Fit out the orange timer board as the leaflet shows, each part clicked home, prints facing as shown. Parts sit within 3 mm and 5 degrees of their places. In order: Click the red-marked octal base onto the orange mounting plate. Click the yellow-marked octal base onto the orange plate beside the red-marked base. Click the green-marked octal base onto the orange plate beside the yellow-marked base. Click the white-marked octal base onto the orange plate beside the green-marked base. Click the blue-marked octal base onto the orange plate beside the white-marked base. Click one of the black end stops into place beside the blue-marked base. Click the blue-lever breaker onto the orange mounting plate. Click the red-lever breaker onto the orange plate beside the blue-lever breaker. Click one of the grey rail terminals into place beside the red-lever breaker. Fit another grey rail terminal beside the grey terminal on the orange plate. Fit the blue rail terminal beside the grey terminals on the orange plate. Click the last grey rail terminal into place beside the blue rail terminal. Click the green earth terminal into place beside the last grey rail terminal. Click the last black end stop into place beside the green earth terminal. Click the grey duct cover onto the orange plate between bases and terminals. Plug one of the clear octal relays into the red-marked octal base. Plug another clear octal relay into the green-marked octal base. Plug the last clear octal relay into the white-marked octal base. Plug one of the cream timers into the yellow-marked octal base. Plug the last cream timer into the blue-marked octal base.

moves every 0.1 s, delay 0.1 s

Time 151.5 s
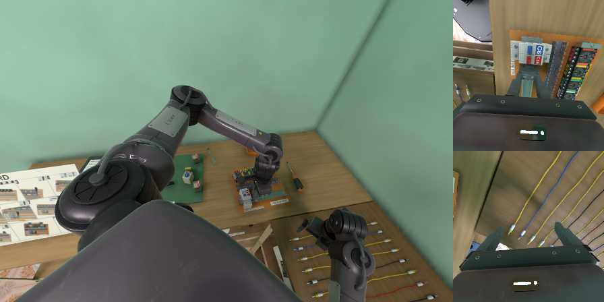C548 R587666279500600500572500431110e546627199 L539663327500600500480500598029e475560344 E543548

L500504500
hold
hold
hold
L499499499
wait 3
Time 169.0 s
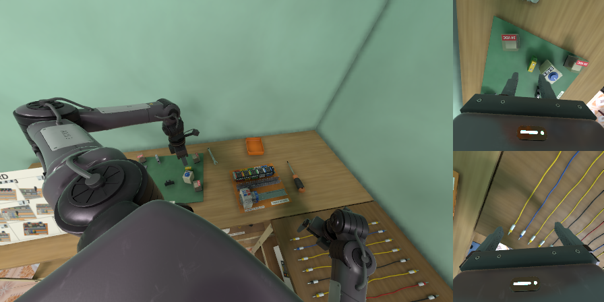C548 R587666279500600500572500431110e547627199 L443652371501600499540499408043e405554314 E543548

L450500519501497501500
L449499519500497501500
L450498520500497500500
L452499520501497500500
L461502516501498501500
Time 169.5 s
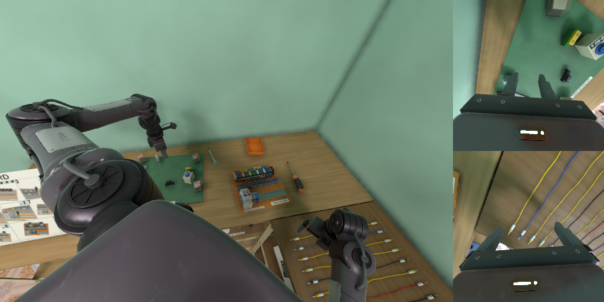C548 R587666279500600500572500431110e547627199 L418652382501600500545499411043e406553315 E543548

L470504511500498501500
L483505506
L493505502
L498503499
L500501498
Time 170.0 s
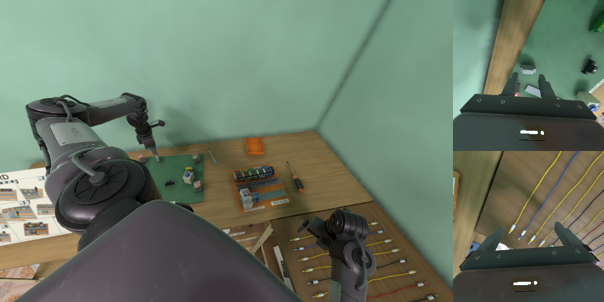C548 R587666279500600500572500431110e547627199 L407655386500600500547500412043e409554319 E543548

L500500498
hold
hold
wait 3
L501498498
hold
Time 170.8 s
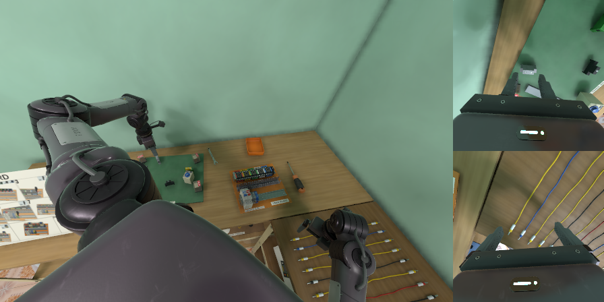C548 R587666279500600500572500431110e547627199 L407655386500600500547500412043e409554319 E543548

hold
hold
L500508499
L500518499
L500523499
